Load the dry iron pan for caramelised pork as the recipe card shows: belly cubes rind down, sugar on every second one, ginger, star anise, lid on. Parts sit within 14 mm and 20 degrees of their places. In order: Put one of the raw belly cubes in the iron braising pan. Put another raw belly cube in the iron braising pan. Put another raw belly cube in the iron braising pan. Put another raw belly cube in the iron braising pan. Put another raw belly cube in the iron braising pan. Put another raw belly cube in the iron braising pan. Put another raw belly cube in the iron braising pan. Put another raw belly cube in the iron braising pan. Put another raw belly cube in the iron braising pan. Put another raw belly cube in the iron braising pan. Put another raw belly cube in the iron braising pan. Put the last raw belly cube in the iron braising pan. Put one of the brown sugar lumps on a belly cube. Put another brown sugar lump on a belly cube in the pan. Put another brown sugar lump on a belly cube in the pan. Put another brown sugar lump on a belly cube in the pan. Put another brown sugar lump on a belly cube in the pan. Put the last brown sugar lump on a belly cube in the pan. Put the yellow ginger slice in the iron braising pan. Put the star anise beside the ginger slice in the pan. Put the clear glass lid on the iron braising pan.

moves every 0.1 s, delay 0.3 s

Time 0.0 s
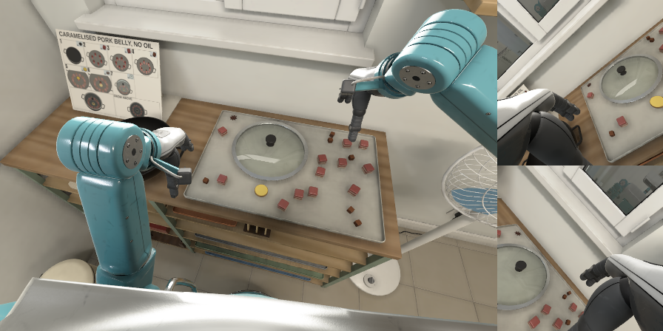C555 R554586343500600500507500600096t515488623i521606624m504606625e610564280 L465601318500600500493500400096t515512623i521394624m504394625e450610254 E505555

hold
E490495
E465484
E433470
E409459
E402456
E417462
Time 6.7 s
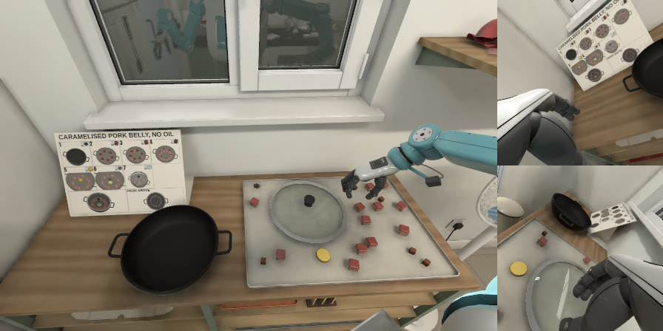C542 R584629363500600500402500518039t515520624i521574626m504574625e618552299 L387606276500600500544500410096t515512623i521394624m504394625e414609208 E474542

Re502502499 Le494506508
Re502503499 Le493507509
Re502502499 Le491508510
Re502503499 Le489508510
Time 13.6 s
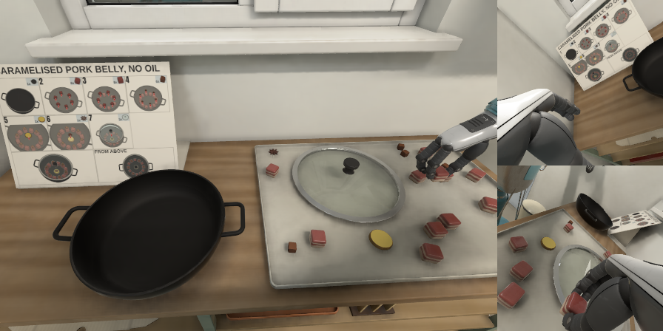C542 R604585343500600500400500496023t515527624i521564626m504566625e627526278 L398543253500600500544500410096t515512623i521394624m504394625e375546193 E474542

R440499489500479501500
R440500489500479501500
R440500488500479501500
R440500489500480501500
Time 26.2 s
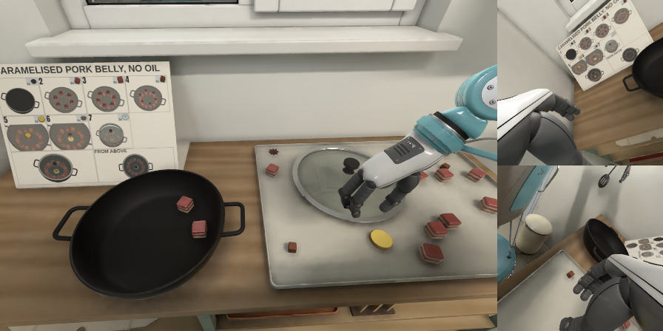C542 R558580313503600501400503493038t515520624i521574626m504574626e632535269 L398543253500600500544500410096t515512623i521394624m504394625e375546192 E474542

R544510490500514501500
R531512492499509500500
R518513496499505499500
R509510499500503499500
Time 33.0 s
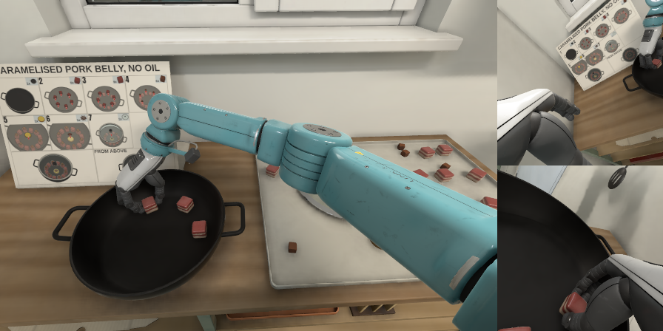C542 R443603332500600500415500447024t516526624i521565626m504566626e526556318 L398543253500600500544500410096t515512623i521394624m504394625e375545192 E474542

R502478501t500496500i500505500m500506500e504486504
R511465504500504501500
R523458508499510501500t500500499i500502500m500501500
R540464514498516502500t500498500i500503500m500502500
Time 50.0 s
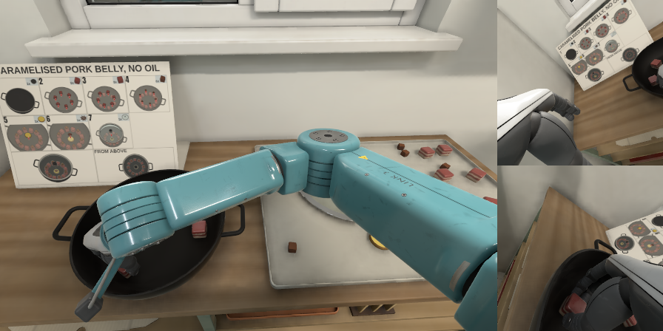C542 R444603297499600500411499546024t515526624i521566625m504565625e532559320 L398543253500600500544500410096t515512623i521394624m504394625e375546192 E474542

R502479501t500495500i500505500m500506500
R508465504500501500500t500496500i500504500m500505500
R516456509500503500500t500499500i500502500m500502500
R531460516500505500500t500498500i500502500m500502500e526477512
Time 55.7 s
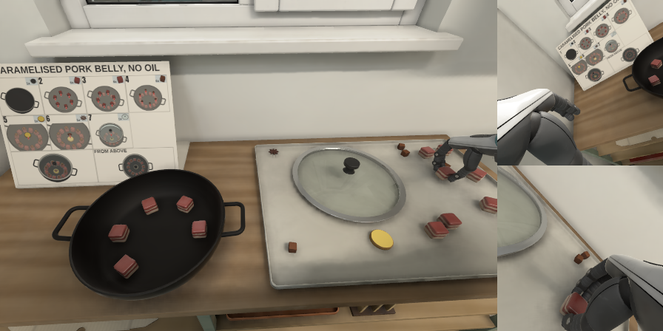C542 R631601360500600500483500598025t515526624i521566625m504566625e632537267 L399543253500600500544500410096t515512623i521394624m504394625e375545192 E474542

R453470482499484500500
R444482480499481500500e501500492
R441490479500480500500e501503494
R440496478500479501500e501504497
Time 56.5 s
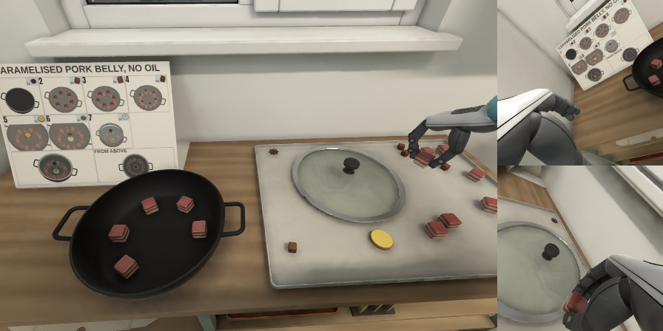C542 R596580347501600500444500583023t515528624i521566625m504566625e633535260 L398543253500600500544500410096t515512623i521394624m504394625e375546192 E474542

R439500478500480501500
R440500478500479501500
R440500478499479501500
R440500478499480501500
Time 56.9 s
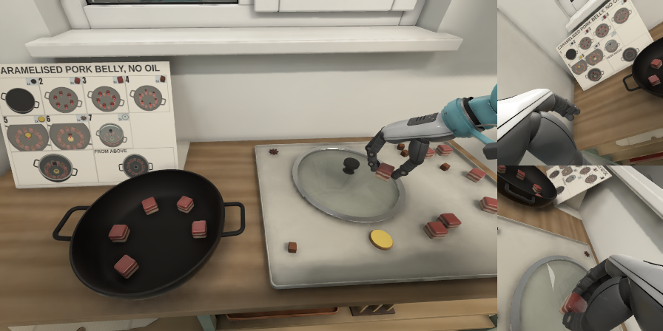C542 R570580337501600501422500563023t515528624i521566625m504566625e632535265 L398543253500600500544500410096t515512623i521394624m504394625e375546192 E474542

R440500478500480500500
R441500478500480500500
R441500479500480501500
R440500479500479501500e462511552
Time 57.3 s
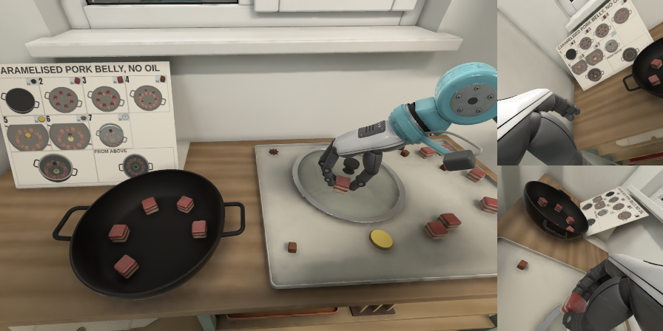C542 R544580328500600500407500536023t515528624i521566625m504566625e628537280 L398543253500600500544500410096t515512623i521394624m504394625e375546192 E474542

R440500478500479500500e455506551
R440500478500480500500e447506548
R440500478499480501500e443507542
R440500478499480501500
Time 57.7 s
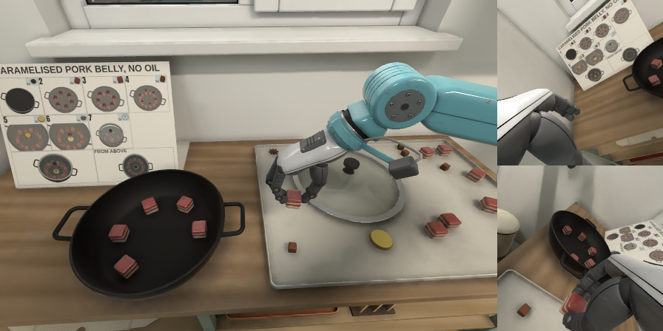C542 R519580318500600500400500507023t515528624i521566625m504566625e615542302 L398543253500600500544500410096t515512623i521394624m504394625e375545192 E474542

R441501478500480501500
R441503478501480501500
R443505479500481501500
R451507481500483501500e443504508
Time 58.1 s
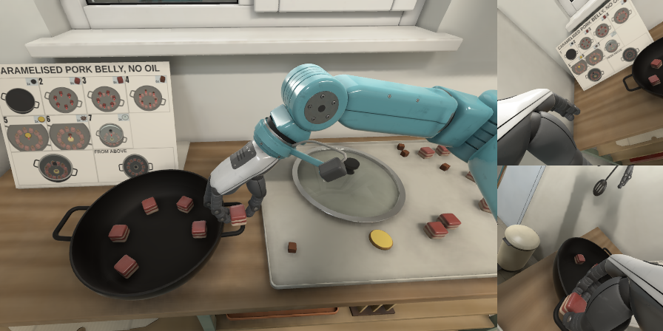C542 R493580308501600499403500477023t515528624i521566625m504566625e590545320 L398543253500600500544500410096t515512623i521394624m504394625e375546192 E474542

R461509485500486501500
R474510491500491501500
R486511495500496500500
R495507498
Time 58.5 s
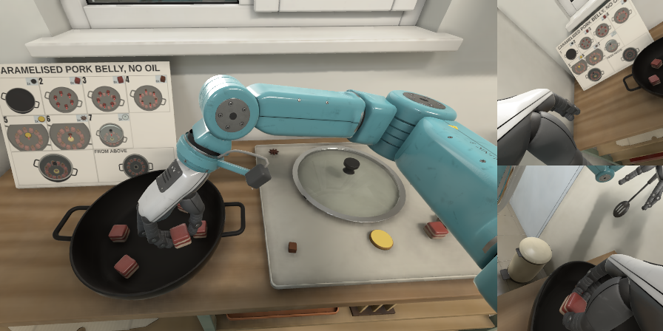C542 R471583300500600500412500452023t515528624i521566625m504566625e562547327 L398543253500600500544500410096t515512623i521394624m504394625e375545192 E474542

R499502499500499501500
R500500500
hold
hold
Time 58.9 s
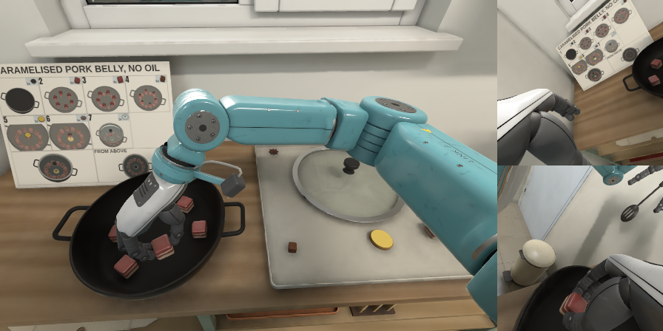C542 R465586298501600500415500447023t515528624i521566625m504566625e553549326 L398543253500600500544500410096t515512623i521394624m504394625e375545192 E474542

R500506500
R500514500
R500523501t500512497i501492498
R500528501
R500527500
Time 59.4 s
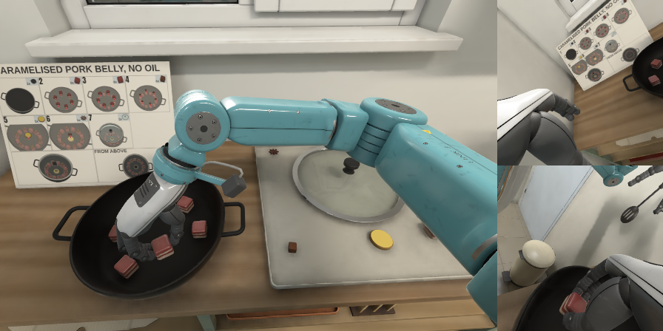C542 R465587298500600500416500446023t515528624i521566625m504566625e554550326 L398543253500600500544500410096t515512623i521394624m504394625e375545192 E474542

R500523500
R500516500
R500511500t500509498i499494499m500497499
R500506500t500503500i500498500m500499500
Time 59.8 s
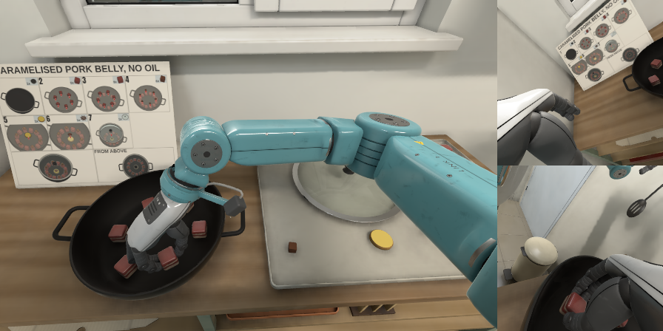C542 R465598298500600500416500446023t515528624i522566625m504566625e554556325 L398543253500600500544500410096t515512623i521394624m504394625e375545192 E474542

R500503500t500499500i500501500m500501500
Rt500499500i500502500e500496501
R500500500t500499500i500502500m500502500
R500489500t500498500i500502500m500503500
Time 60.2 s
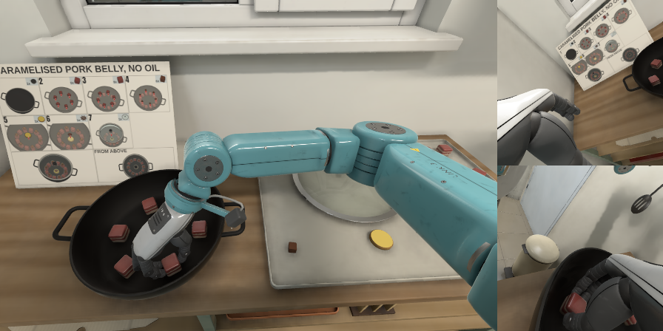C542 R465603298500600500416500446024t514527624i522566625m504566625e555559325 L398543253500600500544500410096t515512623i521394624m504394625e375545192 E474542

R502477500500501500500t500496500i500504500m500504500
R510463502501502500500
R522455504500503499500t501499500i500502500m500501500
R538460508500506499500t501498500i500503500m500502500
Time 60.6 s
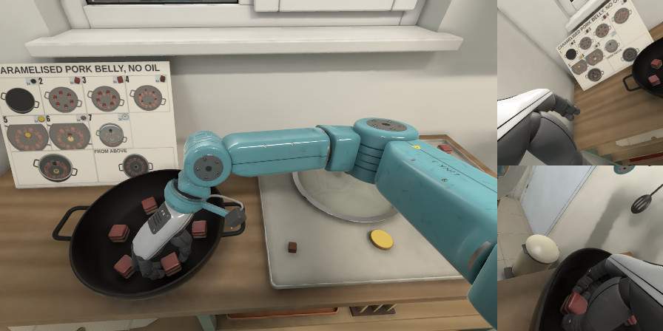C542 R465602298500600500416500446029t514525624i522568626m504569625e555557325 L398543253500600500544500410096t515512623i521394624m504394625e375545192 E474542

R551471511500508499500m500502500
R560483513501509499500i499502500e562487489
R563491513500510498500m500501500e567490482
R564497512500510498500t500499500e567493474
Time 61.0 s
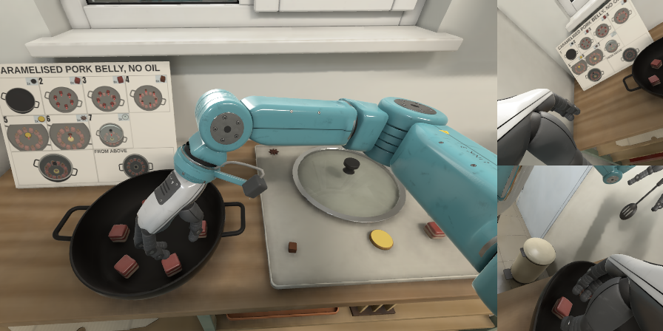C542 R475585300500600500413501451035t515522624i522572626m504572625e563549327 L399543253500600500544500410096t515512623i521394624m504394625e375545192 E474542

R564500513500510498500
R564501513500510498500
R564501513500510497500
R564501513500510497500
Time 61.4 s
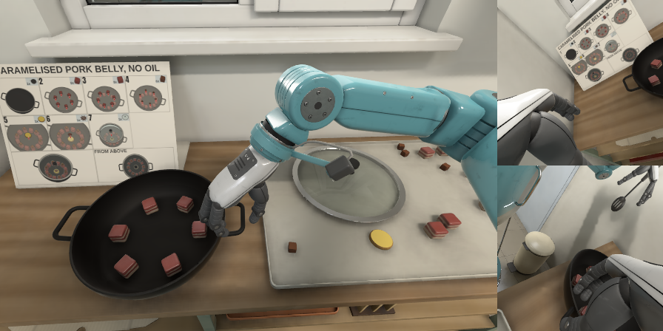C542 R500580305502600501407502464038t515520624i521574626m504574625e591545319 L398543253500600500544500410096t515512623i521394624m504394625e375546192 E474542

R564500514500510498500
R565501514500510498500
R564501514500510498500
R564500513500510498500e521490448
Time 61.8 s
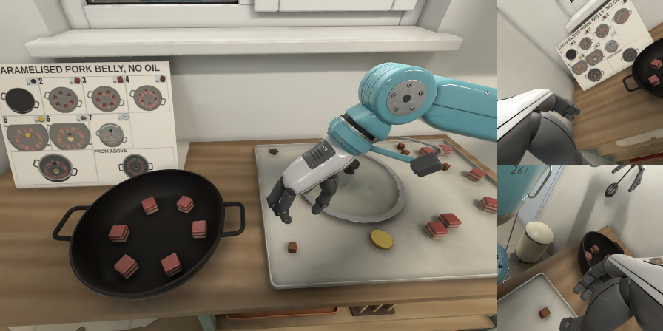C542 R527580311504600501403504478038t515520624i521574626m504574625e616542300 L398543253500600500544500410096t515512623i521394624m504394625e375546192 E474542

R564500513499510498500e514495456
R563500513499510498500
R563501513500510497500
R564501514500510497500
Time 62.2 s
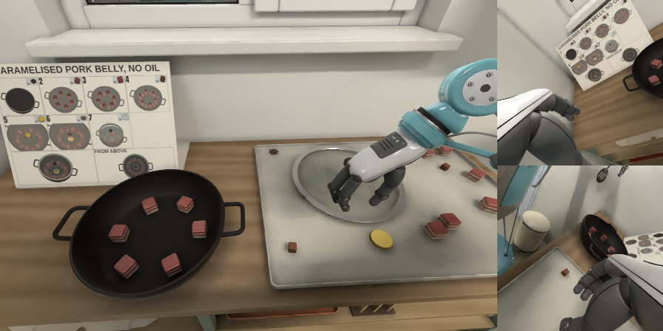C542 R555580317506600501400506493038t515520624i521574626m504574625e630536276 L398543253500600500544500410096t515512623i521394624m504394625e375545192 E474542

R564500514500510497500
R564500514500510498500
R564501513500510498500e501502493
R564501514499510497500
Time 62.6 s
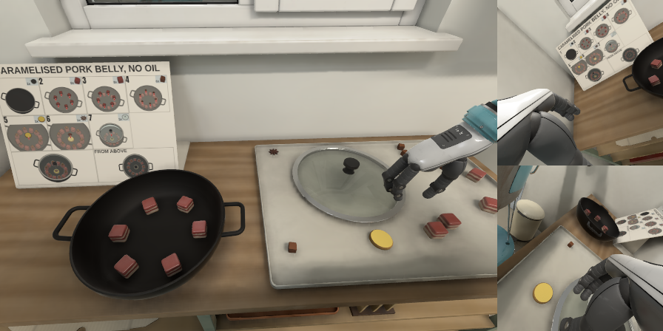C542 R582580323508600499401508508039t515520624i521574626m504574625e633534262 L398543253500600500544500410096t515512623i521394624m504394625e375546192 E474542

R563502514499510497500
R562504514499510498500
R561506514500510498500
R553509512500508497500
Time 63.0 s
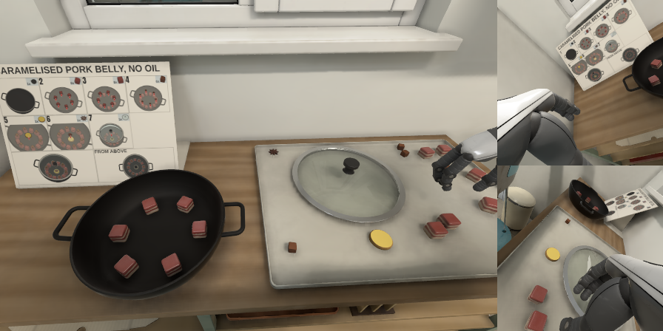C542 R609580329510599497403510522039t515520624i521574626m504574625e633534258 L398543253500600500544500410096t515512623i521394624m504394625e375546192 E474542

R542512510499506497500
R527514507499504498500
R514514505500503498500
R505509503
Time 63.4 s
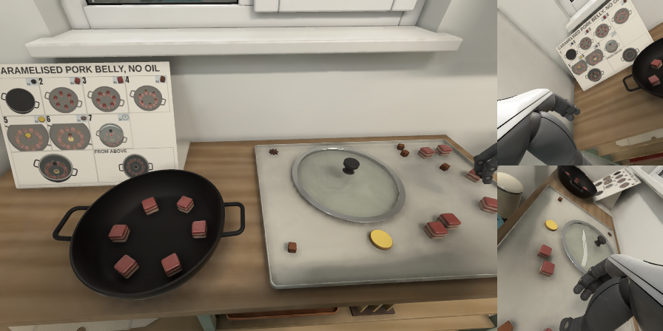C542 R635583334511599496407512535039t515520624i521574626m504574625e633535264 L398543253500600500544500410096t515512623i521394624m504394625e375546192 E474542

hold
hold
hold
R500506500
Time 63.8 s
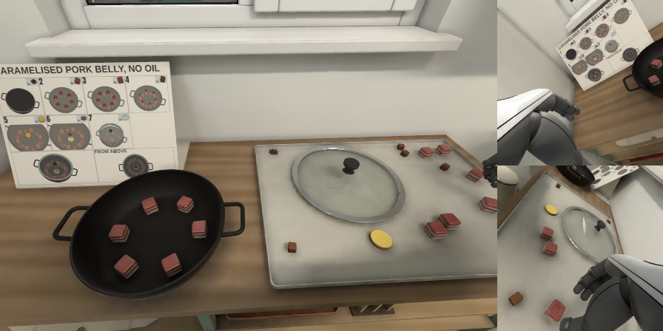C542 R643588336513599495409514540039t515520624i521574626m504574625e632536268 L398543253500600500544500410096t515512623i521394624m504394625e375546192 E474542

R499514499500499500500
R498522499
R498527499
R499526499
